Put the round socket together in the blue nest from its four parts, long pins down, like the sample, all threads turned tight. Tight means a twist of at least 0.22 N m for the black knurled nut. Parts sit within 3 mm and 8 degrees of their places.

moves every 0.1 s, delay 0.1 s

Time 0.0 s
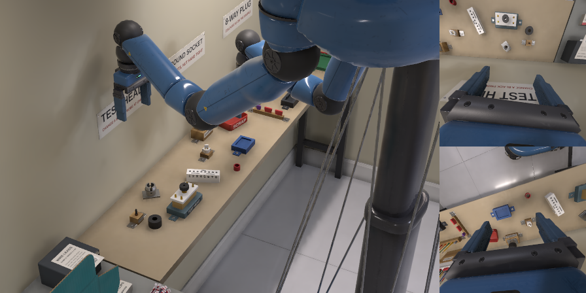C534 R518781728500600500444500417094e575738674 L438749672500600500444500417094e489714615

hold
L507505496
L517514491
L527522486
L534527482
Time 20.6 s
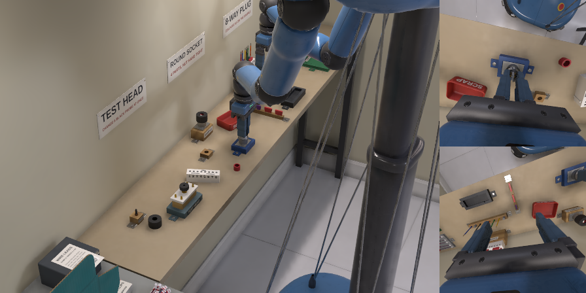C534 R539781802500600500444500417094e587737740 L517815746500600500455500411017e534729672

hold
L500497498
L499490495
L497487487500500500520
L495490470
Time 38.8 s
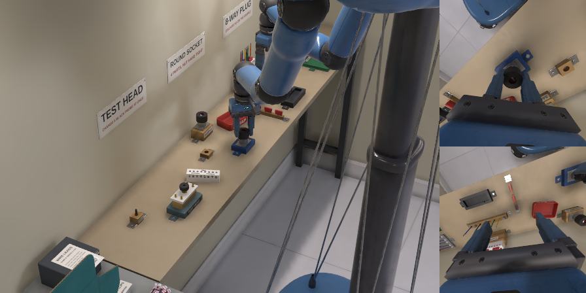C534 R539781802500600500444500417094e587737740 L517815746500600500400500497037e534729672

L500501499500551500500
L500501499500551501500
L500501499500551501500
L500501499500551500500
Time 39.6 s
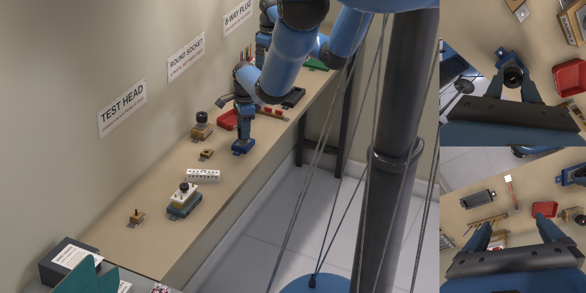C534 R539781802500600500444500417094e587737740 L518815746501600500495500600037e534729673

L500501499500551501500
L500501499500551500500
L499501499500550500500
L500501499500547500512
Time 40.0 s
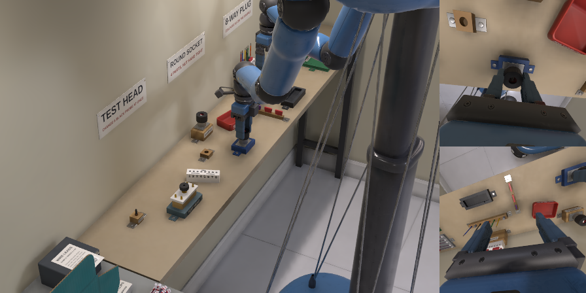C534 R539781802500600500444500417094e587737740 L518815746500600500566500575037e534729673

L500501499500533500500
L500501499500516500500
hold
L500499500500501500500
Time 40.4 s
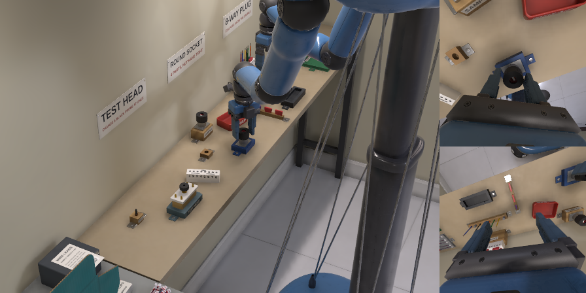C534 R539781802500600500444500417094e587737740 L517816745500600500590500543049e534729673

hold
L500500501
hold
hold
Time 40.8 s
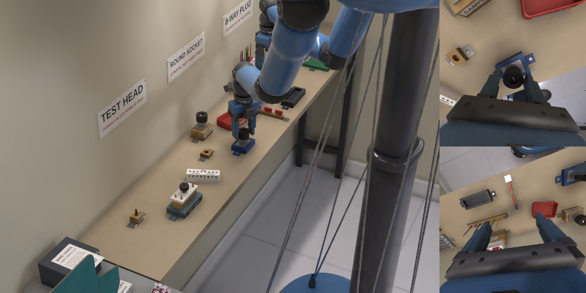C534 R539781802500600500444500417094e587737740 L517816746500600500591500542049e534729673

hold
L500499500500485500500
L500499500500469500500
L500500499500457500500
L500500499500451500500
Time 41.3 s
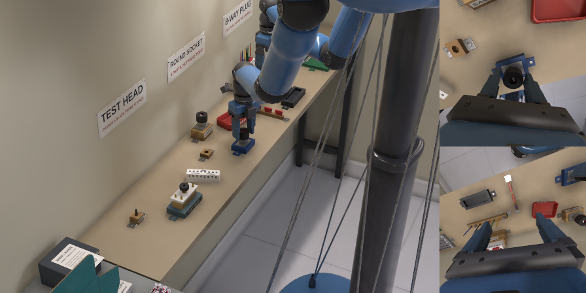C534 R539781802500600500444500417094e587737740 L517816746501600500579500562049e534729673

L500500500500448500500
L500499500500447500500
L501499500500447500500
L501500500500447500500
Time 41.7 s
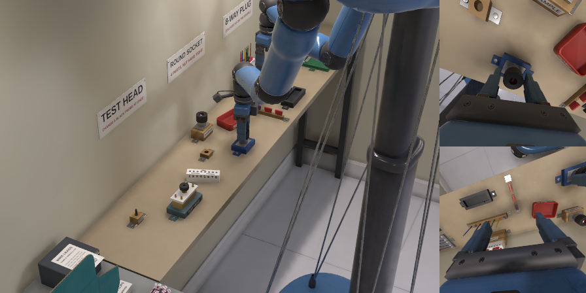C534 R539781802500600500444500417094e587737740 L517816746501600500503500600049e534729672

L500500500500447500500
L500499500500447500500
L500499500500448500500
L500500500500447500500
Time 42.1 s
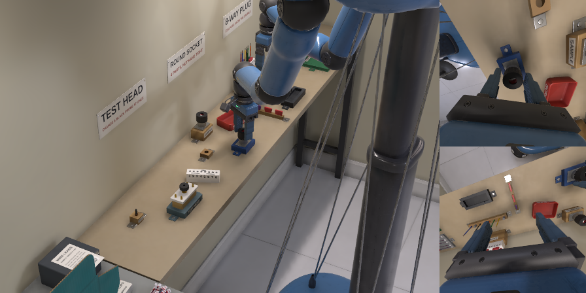C534 R539781802500600500444500417094e587737740 L517815746500600501430500571049e534729672

L500500500500447500500
L500500500500447500500
L500499500500447500500
L500499500500447500500
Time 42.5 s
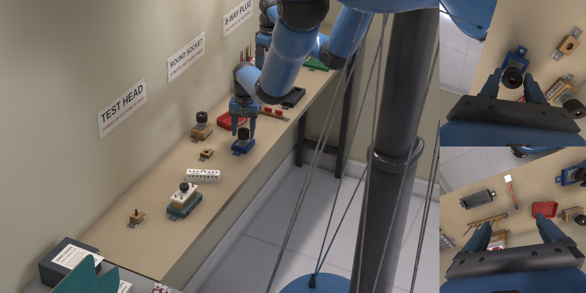C534 R539781802500600500444500417094e587737740 L517816746500600500400500509049e535729672

L500500500500447500500
L500500500500448500500
L500499500500448500500
L500499500500447500500
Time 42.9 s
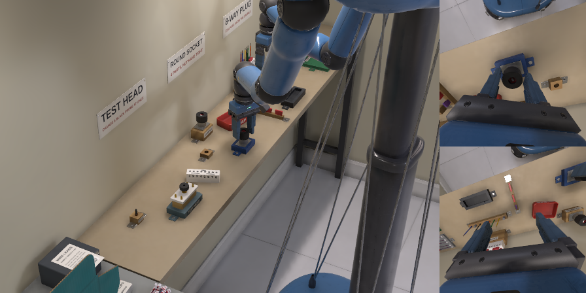C534 R539781802500600500444500417094e587737740 L517815746499600500431499428049e534729673

L500500500500447500500
L500500500500447500500
L500500500501447500500
L501500499501450500460
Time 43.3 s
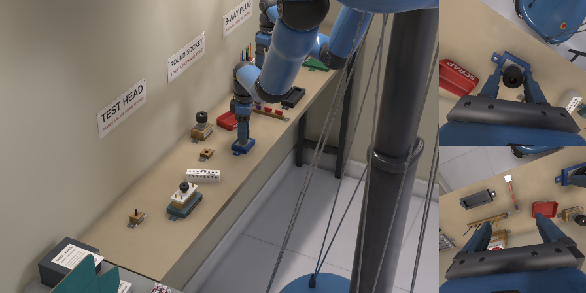C534 R539781802500600500444500417094e587737740 L517815746500600499505499400049e534729673

L501500499500466500460
L500499500500484500460
hold
hold
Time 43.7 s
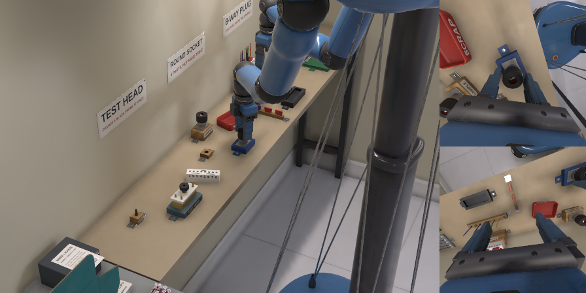C534 R539781802500600500444500417094e587737740 L517815746500600500546500411044e534729673

L500500500500500500463
hold
hold
hold
L500500500500515500500
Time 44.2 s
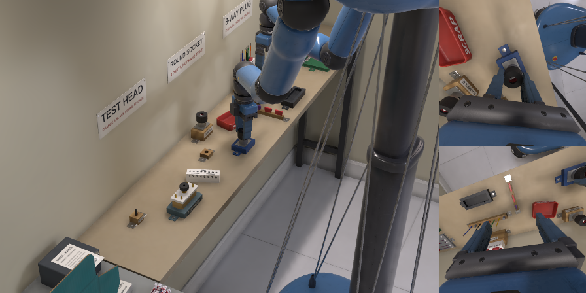C534 R539781802500600500444500417094e587737740 L517815746500600500546500411037e534729673

L500501500500531500500
L500501500500543500500
L500501500500550500500
L500501499500552500500
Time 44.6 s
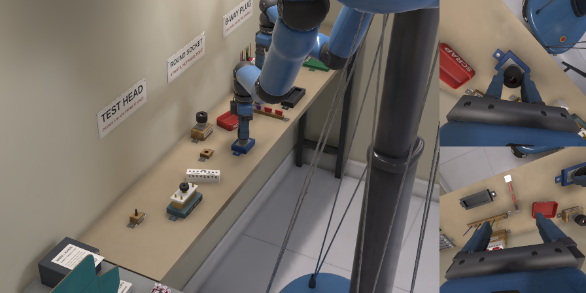C534 R539781802500600500444500417094e587737740 L517815746500600500487500401037e534729673

L500501499500552500500
L500501500500553500500
L500501500500553500500
L500501499500553500500
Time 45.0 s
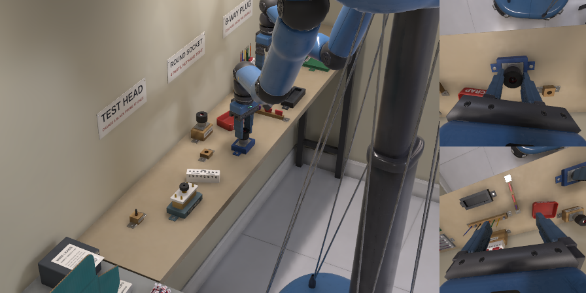C534 R539781802500600500444500417094e587737740 L517815746500600500420500440037e534729673

L500501499500553500500
L500501499500553500500
L500501499500553501500
L500501499500553501500
